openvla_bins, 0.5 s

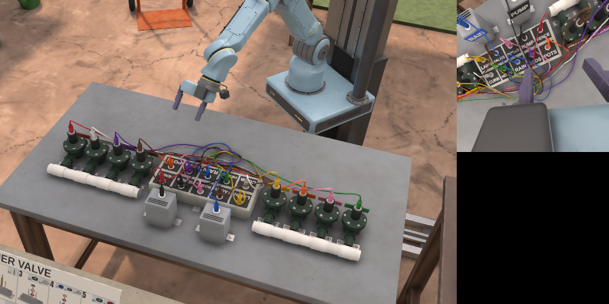R -96 -109 1588, -38 90 22, -83 -44 34, 72. Base. Camera 1268, 3 -72 -69

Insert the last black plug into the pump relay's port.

done
